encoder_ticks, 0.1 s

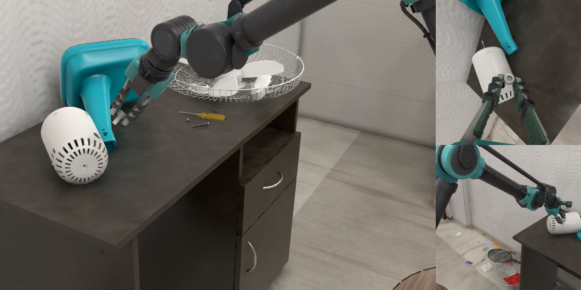R joints 6 34 126 -2 52 77, 1033 -128 159, 60 -9 -79, -79 -17 -59, 22. Camera 266 836 712, 43 -78 -46, -87 -49 3
2112,2437,3476,2025,2644,2922,22

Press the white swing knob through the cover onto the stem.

2095,2447,3489,1973,2616,2957,1
